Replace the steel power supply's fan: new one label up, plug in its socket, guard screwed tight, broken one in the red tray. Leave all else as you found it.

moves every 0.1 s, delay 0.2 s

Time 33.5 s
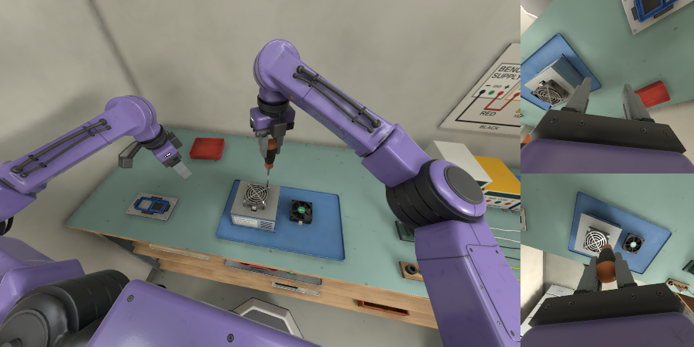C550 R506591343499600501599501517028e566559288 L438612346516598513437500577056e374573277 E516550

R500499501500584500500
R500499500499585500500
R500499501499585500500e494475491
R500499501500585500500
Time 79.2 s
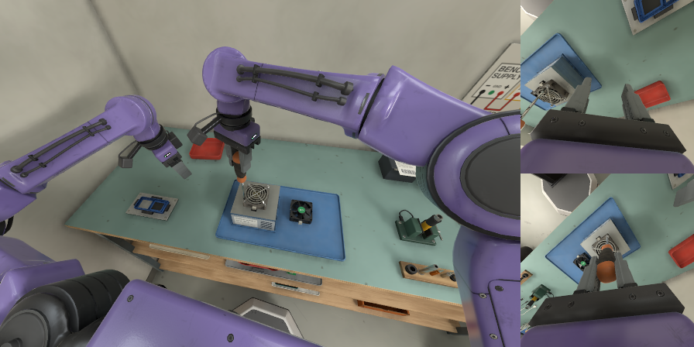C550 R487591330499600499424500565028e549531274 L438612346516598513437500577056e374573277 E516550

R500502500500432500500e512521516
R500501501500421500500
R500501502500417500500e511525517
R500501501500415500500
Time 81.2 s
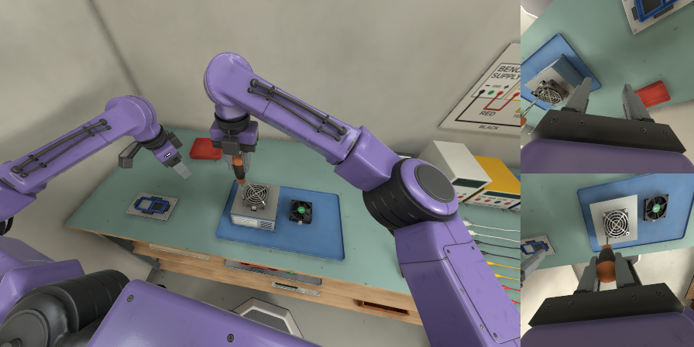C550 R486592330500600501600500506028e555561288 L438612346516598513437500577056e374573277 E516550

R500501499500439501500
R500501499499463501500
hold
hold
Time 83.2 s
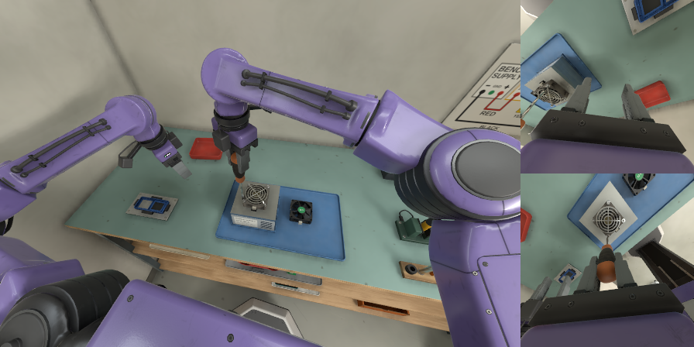C550 R486590330500600501554501416028e554540281 L438612346516598513437500577056e374573277 E516550

R501499501499585500500
R501499501500585500500e489484488
R502499501500585500500e493489491
R502499500500585500500e497494495
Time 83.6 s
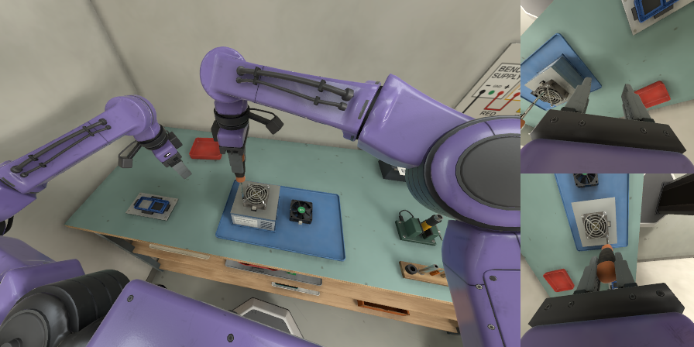C550 R486590330500600500468500405028e550534276 L438612346516598513437500577056e374573277 E516550

R502500499499584500500e499497497
R501499499499584500500e499498498
R501500499499584500500e500498499
R501500499500585500500e501498500
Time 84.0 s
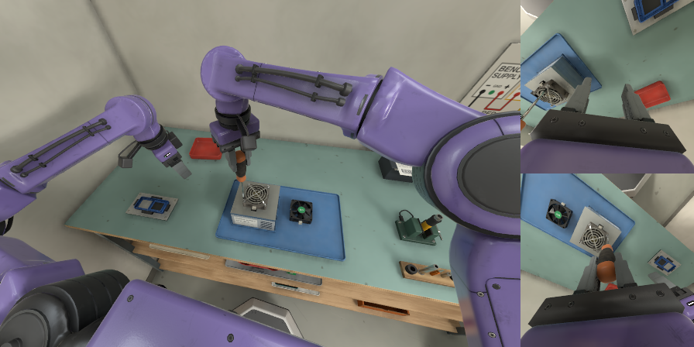C550 R486590330500600499406500465028e549532274 L438612346516598513437500577056e374573277 E516550

R501500499500585500500e502498500
R501500499500581500500e502498499
R500503499500560500500e502501501
R500506499500532500500
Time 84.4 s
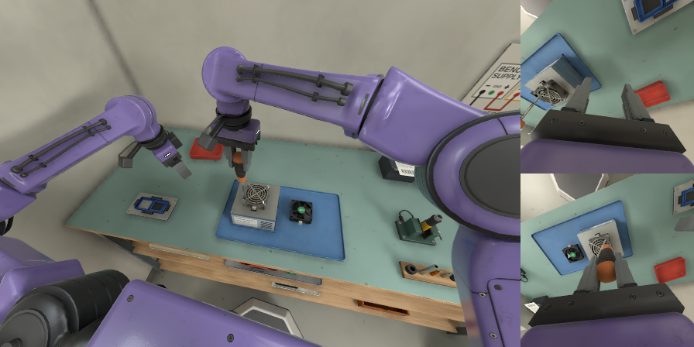C550 R487590330499600499414500551028e549532274 L438612346516598513437500577056e374573277 E516550

R500506499500491500500e507510509
R500504500500456500500e511517513
R501501501500432500500e512522517
R500501501500421500500
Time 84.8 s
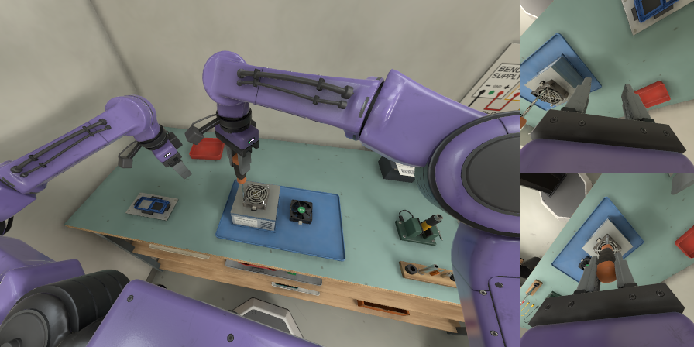C550 R487592330500600500421500561028e551533276 L438612346516598513437500577056e374573277 E516550

R500501502500417500500
R500501502500416500500
R500501501500415500500e507525513
R500501501500415501500
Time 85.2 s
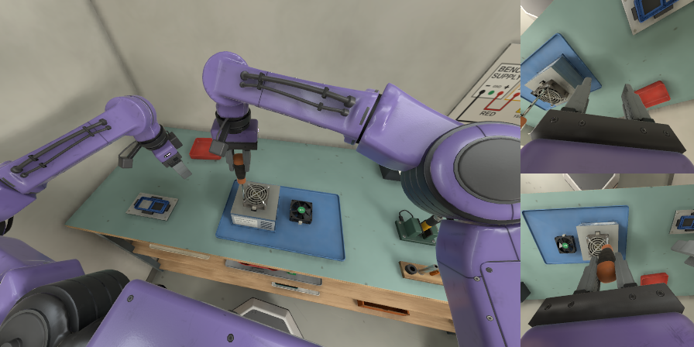C550 R486592330500600499402500482028e554540280 L438612346516598514437500577056e374574277 E516550

R499501501500414501500e506529513
R499501501500414501500
R499501501501415501500e503531512
R499501500501415501500
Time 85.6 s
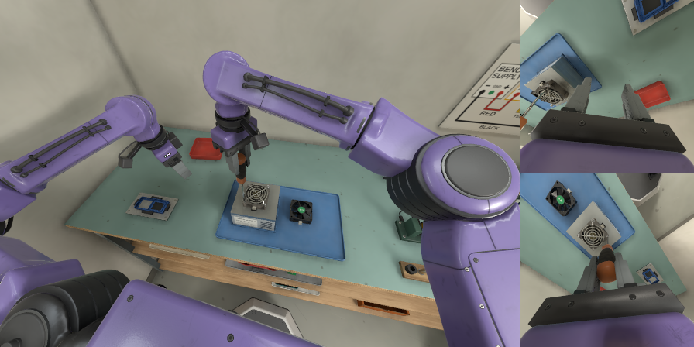C550 R486592330501600499453500412028e555548284 L438612346516598513437500577056e374573277 E516550

R499501500501415501500e501533510
R499501500500415501500
R499501500500414501500
R499501500500414502500e501517504
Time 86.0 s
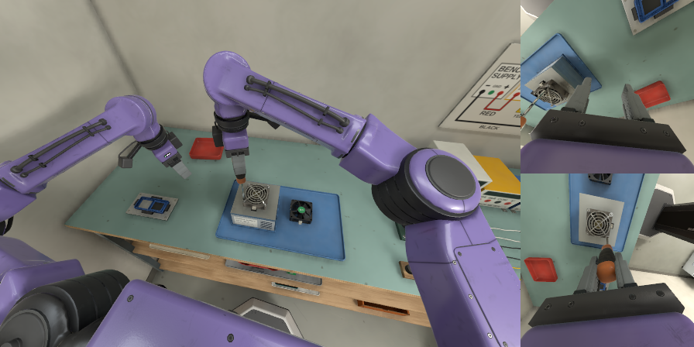C550 R486592330501600500539500408028e555556287 L438612346516598513437500577056e374573277 E516550

R499501499500414502500e501510503
R499501499500415502500e504505501
R499501498500415502500e504503501
R499501498500415501500e503504501
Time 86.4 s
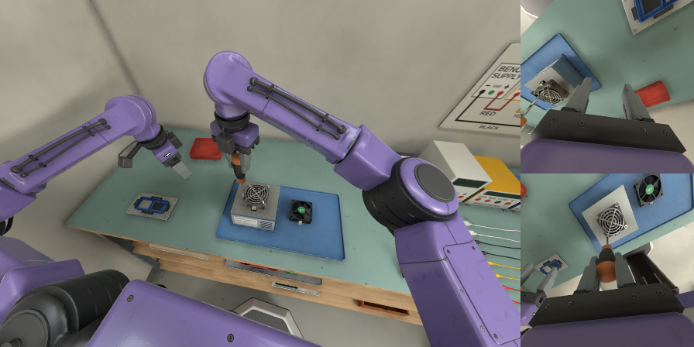C550 R486592330500600500593500463028e554560288 L438612346516598514437500577056e374574277 E516550

R499501498500415501500e502503501
R500501499500419501500e502503501
R500497499499439501500
R500494499499467501500
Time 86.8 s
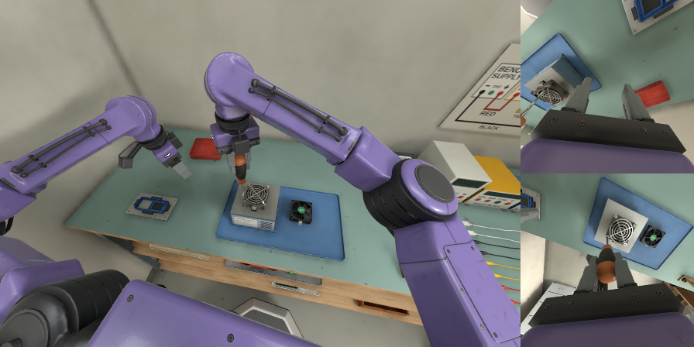C550 R486592330500600501582500557028e555561288 L438612346516598513437500577056e374574277 E516550

R499494499499509501500
R498495499499544501500
R499497500500568500500e502473493
R500498501500579500500
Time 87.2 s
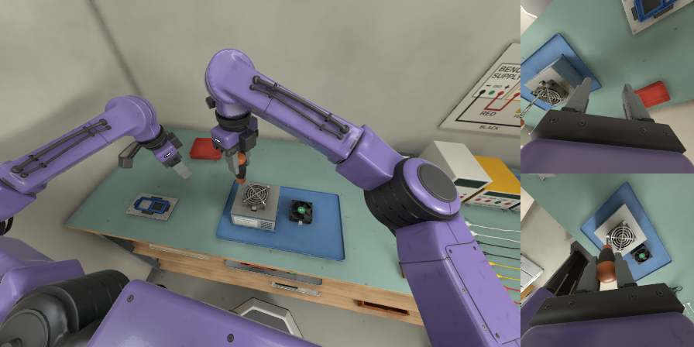C550 R486591329499600500574501568028e556558287 L438612346516598513437500577056e374573277 E516550

R500499501500583500500e500471491
R500499501500584500500
R500499501500585500500e496472489
R500499501500585500500
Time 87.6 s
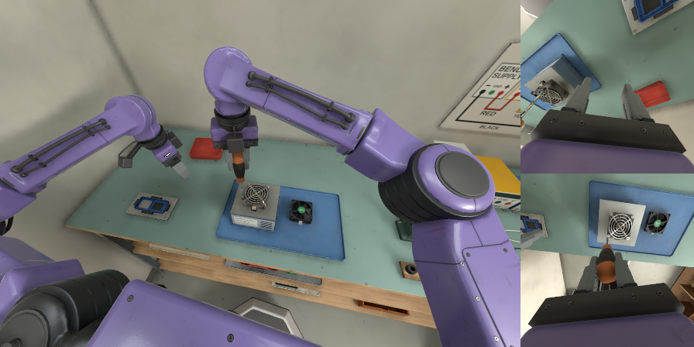C550 R486590329499600500599501490028e556549285 L438612346516598513437500577056e374573277 E516550

R501499501499585500500
R501499501499585500500e490474486
R501499501499585500500
R501499501500585500500
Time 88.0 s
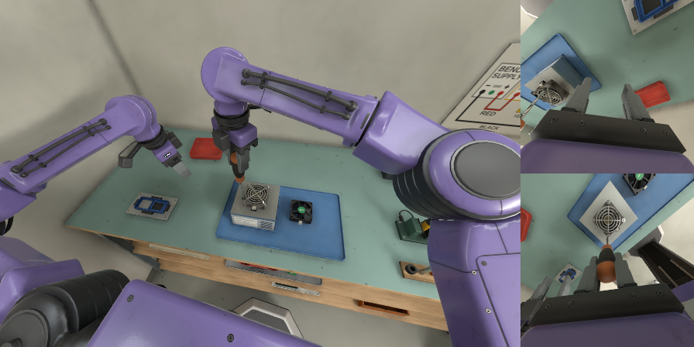C550 R486590330500600500554500416028e554541281 L438612346516598513437500577056e374573277 E516550

R502499501500585499500e487479485
R502499500500585500500
R502499500499584500500e491488491
R502499500499584500500e495493494
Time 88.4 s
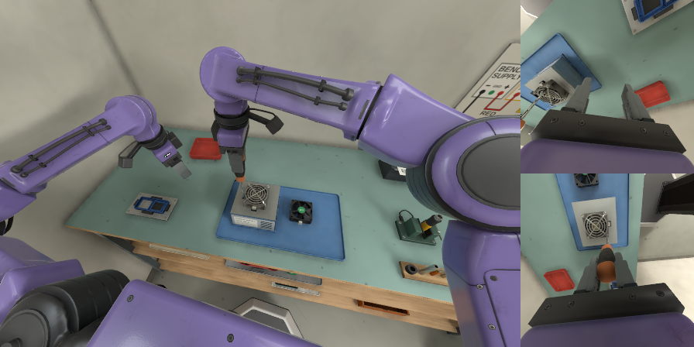C550 R486590330500600500468500405028e550534276 L438612346516598513437500577056e374573277 E516550

R502499500499584500500e498498498
R501500500500585500500e500499499
R501500499500585500500e501499500
R501500498500585500500e502499500
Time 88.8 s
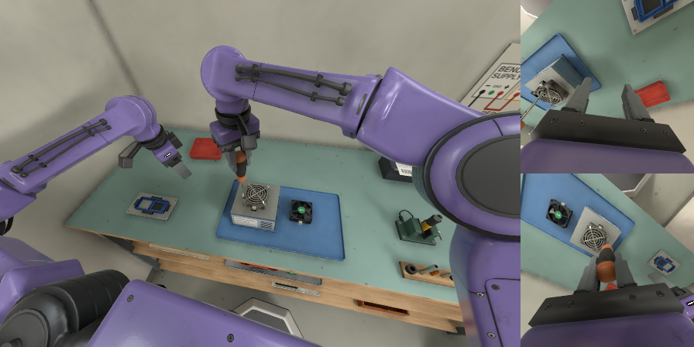C550 R486590330500600499406500465028e549532274 L438612346516598513437500577056e374573277 E516550

R500499498499585500500e501498499
R500499498499581500500e500497498
R500499499499560500500
R500500500500536500500
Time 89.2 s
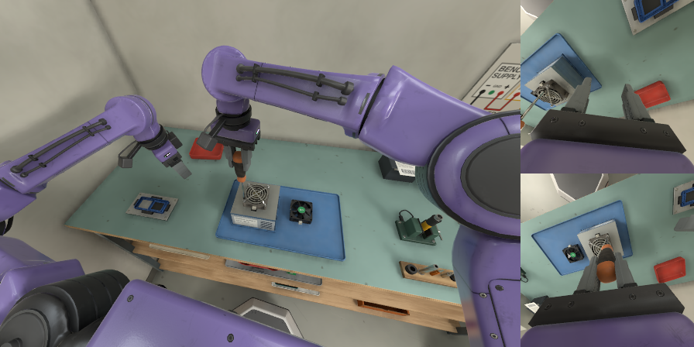C550 R486590330499600499414500551028e549531274 L438612346516598513437500577056e374573277 E516550

hold
hold
hold
hold
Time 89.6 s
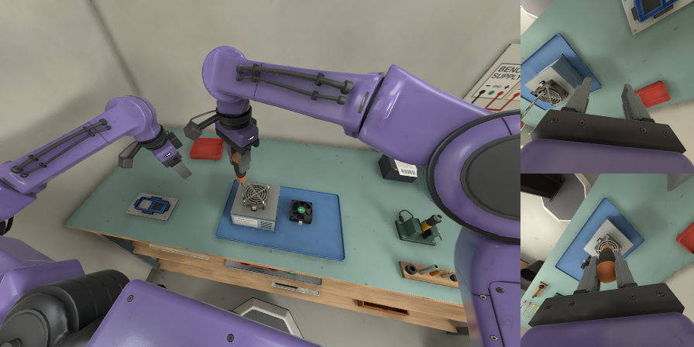C550 R486590330499600499434500575028e549531273 L438612346516598513437500577056e374573277 E516550

R501503499
R500506499500496500500
R501506500500475500500e506508507
R500504500500451500500e510515512
R500502501500431500500e512521516
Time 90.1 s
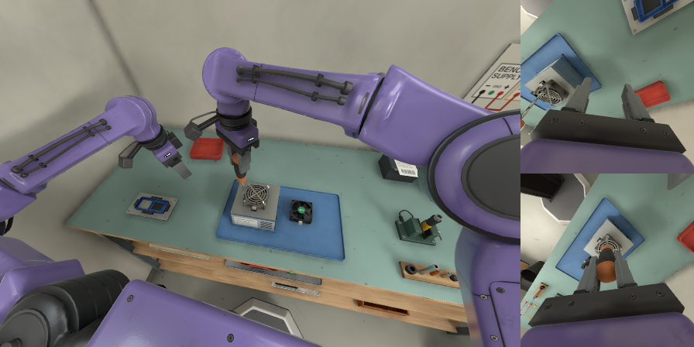C550 R487591330499600499433500574028e549531274 L438612346516598513437500577056e374573277 E516550

R500501501500421500500
R501501502500417500500e511525517
R500501501500415500500
R500501501500415501500e509527516
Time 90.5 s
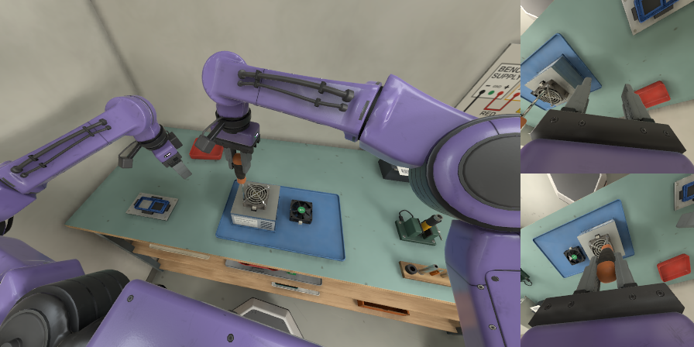C550 R486592330500600499401500515028e552537279 L438612346516598513437500577056e374574277 E516550

R500501501500415501500
R500501501500415501500e507530515
R499501501500415501500
R499501501500415501500e503532513
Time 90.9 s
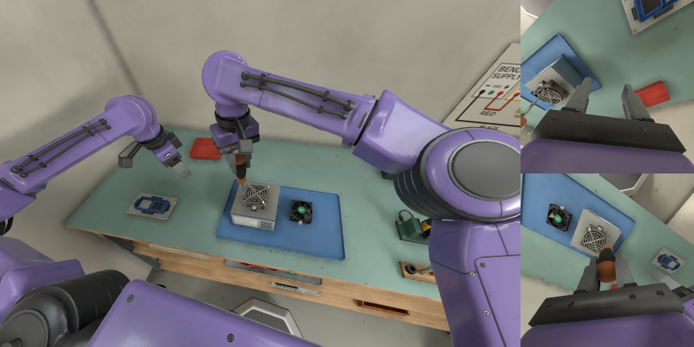C550 R486592330501600499426500432028e555545283 L438612346516598513437500577056e374573277 E516550

R499501501500415501500
R499501500500415501500e501533510
R499501500500415502500
R499501499500415502500
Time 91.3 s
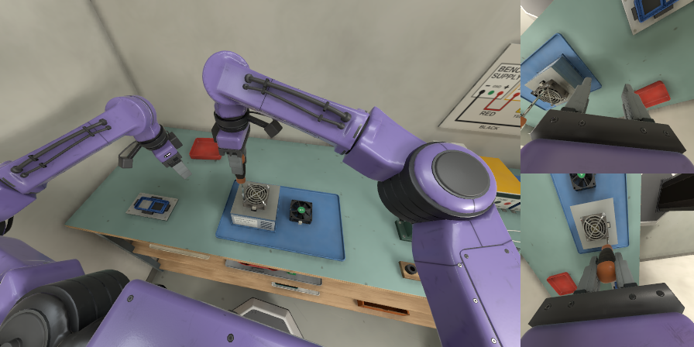C550 R486592330501600500506500400028e555554286 L438612346516598514437500577056e374574277 E516550

R499501499500415502500e500520505
R499501499500415502500e501511503
R499501499500414502500e504506501
R499501498500414502500e502505502
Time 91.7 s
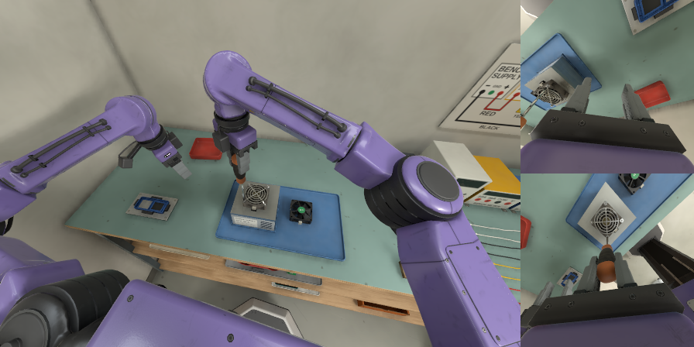C550 R486592330501600500582499442028e554560288 L438612346516598513437500577056e374573277 E516550

R499501498500414501500e505503500
R499501498500415501500e502503501
R500501499499419501500e503501500
R500497499499440501500
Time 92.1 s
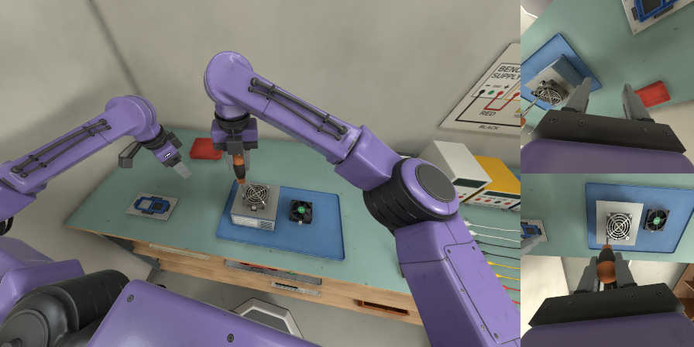C550 R486592330500600501596500528028e555561288 L438612346516598513437500577056e374573277 E516550

R500494499499468501500e502491498
R499494499499509501500e502483496
R499494499499544501500e502475494
R499497500500568500500e501471492
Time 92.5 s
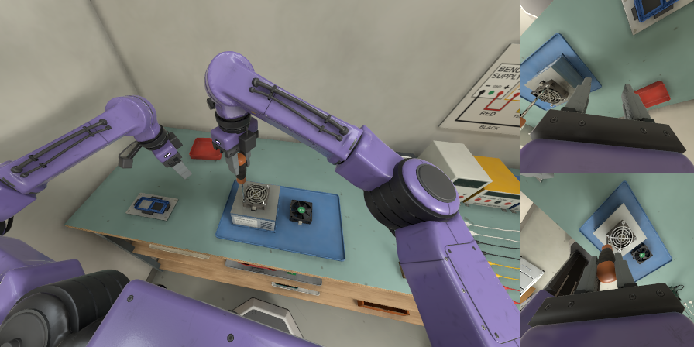C550 R486591329499600500563500577028e556559287 L438612346516598513437500577056e374573277 E516550

R500498501500579500500
R500499501500583500500e499470490
R500499501500584500500
R500499501500585500500
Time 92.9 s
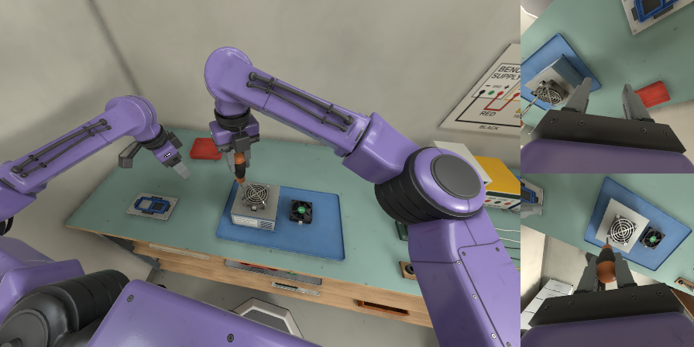C550 R486590329499600500597501523028e556550285 L438612346516598513437500577056e374573277 E516550

R500499501500585500500e493474488
R501499501500585500500e493477488
R501499501499585500500
R501500501499585500500e489479487
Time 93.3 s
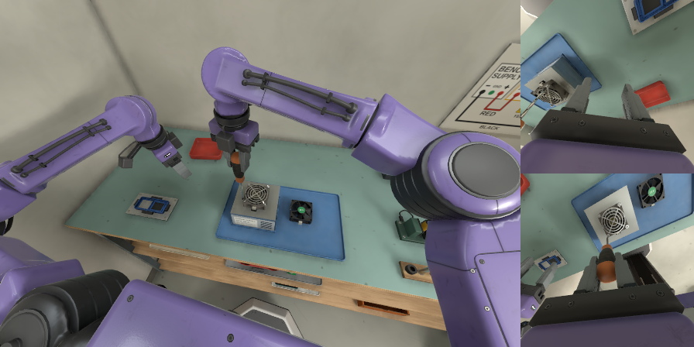C550 R486590330500600501585501447028e555543282 L438612346516598513437500577056e374573277 E516550

R501499501499585500500
R501499501500585500500
R502499500500584500500e490483487
R502499500500584500500e493490492
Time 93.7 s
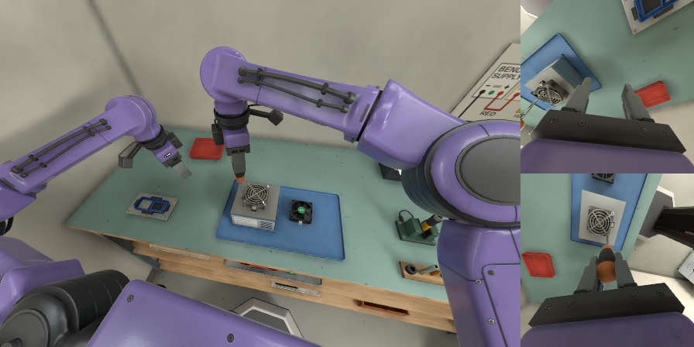C550 R486590330500600500501500400028e551535277 L438612346516598513437500577056e374573277 E516550

R502499500499585500500e497496496
R502499500499585500500e498498498
R501499500499585500500e499498499
R501500499499584500500e500498499
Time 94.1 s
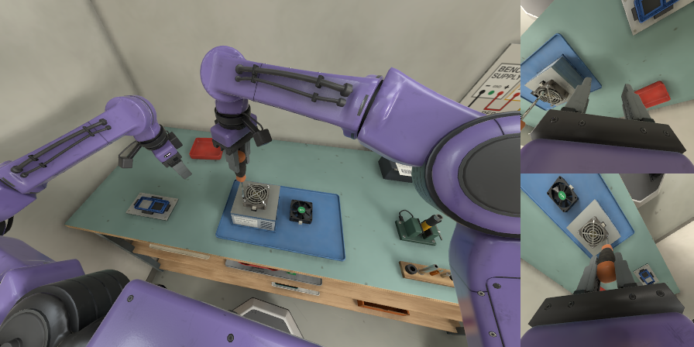C550 R486590330500600500423500436028e549532275 L438612346516598513437500577056e374573277 E516550

R501500498500584500500e501498500
R501500498500585500500e501498500
R500500499500581500500e501498499
R500503499500560500500
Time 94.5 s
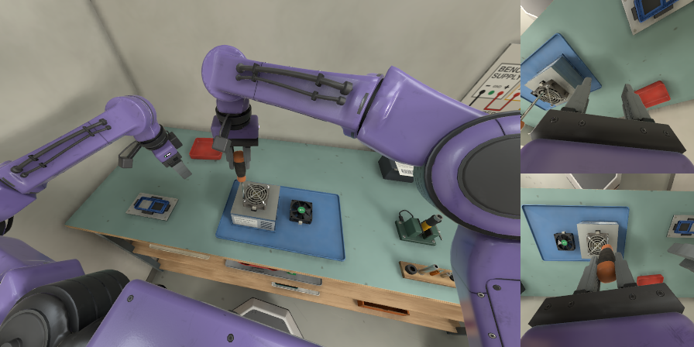C550 R487590330500600499402500520028e549531274 L438612346516598513437500577056e374573277 E516550

R500506499500532500500
R500506499500491500500e505508507
R500504500500456500500e510515512
R501502501500432500500e512522517
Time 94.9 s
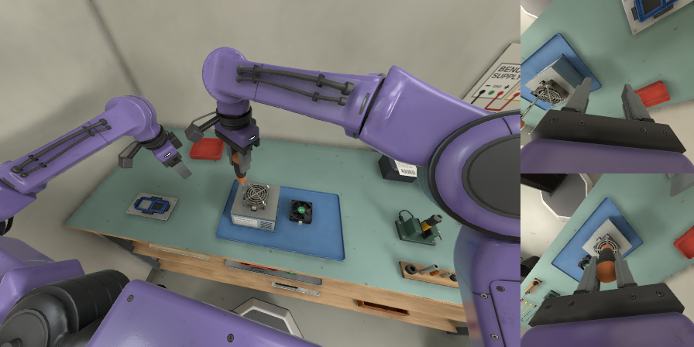C550 R486591330499600499431500572028e550531274 L438612346516598513437500577056e374573277 E516550

R501501501500421500500
R501501502500417500500e511526517
R500501502500415500500
R500501502500415500500e508528516
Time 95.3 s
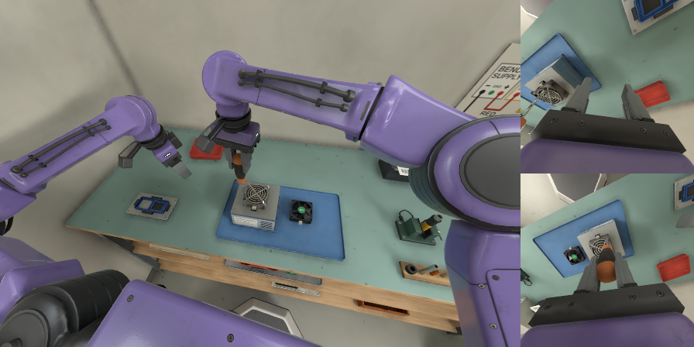C550 R486591330500600499401500515028e553537279 L438612346516598513437500577056e374573277 E516550

R500501502500415500500
R499501501500415501500e506529514
R499501501500415501500
R499501501500415501500e503530511
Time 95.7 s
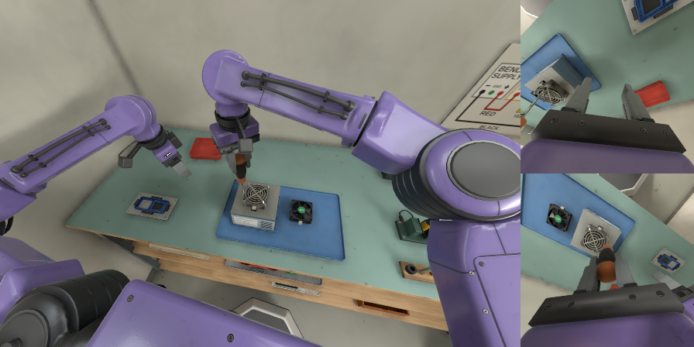C550 R486592330501600499426500433028e555545283 L438612346516598514437500577056e374573277 E516550

R499501500500415501500e501533511
R499501500500415501500
R499501500500415502500
R499501500500415502500
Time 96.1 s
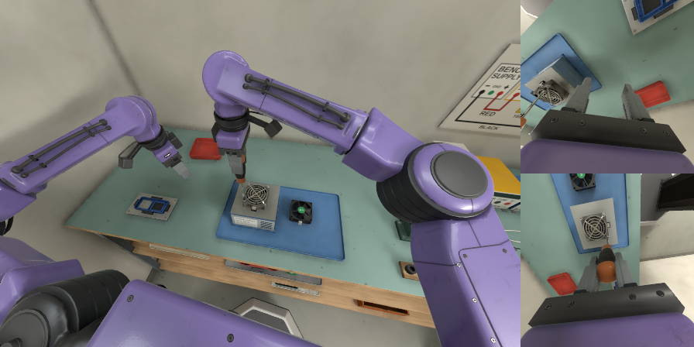C550 R486591330501600500506500400028e555554286 L438612346516598513437500577056e374574277 E516550

R499501499500415502500e501516504
R499501499500415502500e503510502
R499501498500414502500e503507502
R499501498500414502500e505505501
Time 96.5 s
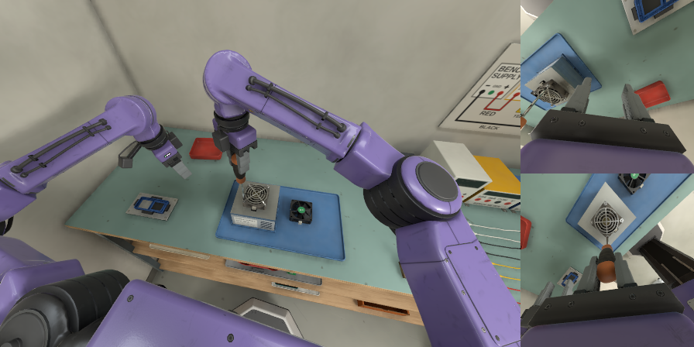C550 R486591330501600500581499442028e554560288 L438612346516598513437500577056e374573277 E516550

R499501498500414501500e505503500
R500501499500415501500e502502501
R500501499500415501500e502503501
R500501499499416501500e502502500
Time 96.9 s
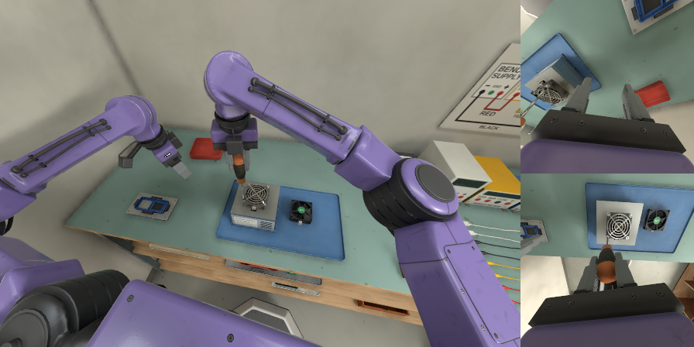C550 R486591330500600501599500517028e555561288 L438612346516598513437500577056e374573277 E516550

R500501499499419501500
R500501499499440501500
R500501499499464501500
hold
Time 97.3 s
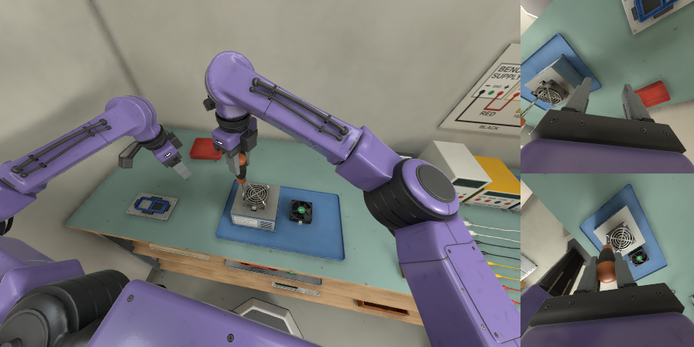C550 R486591329499600500540500591028e555562288 L438612346516598513437500577056e374574277 E516550

hold
hold
hold
R500497499 L500500500500500500538
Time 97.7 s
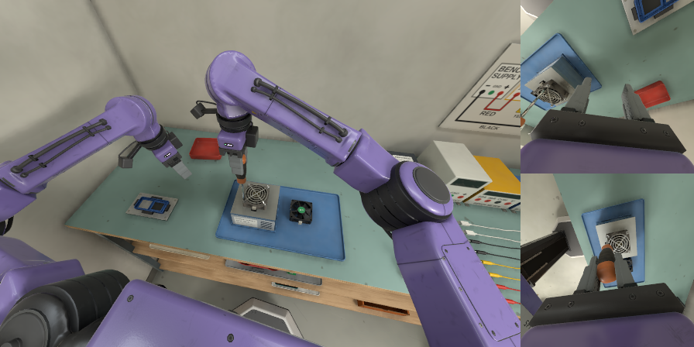C550 R486591330499600500520500598028e555563288 L438612346516598513437500577056e374573277 E516550

R501492499
R506482497499502500500
R514475494500504500500
R532477488500508500500
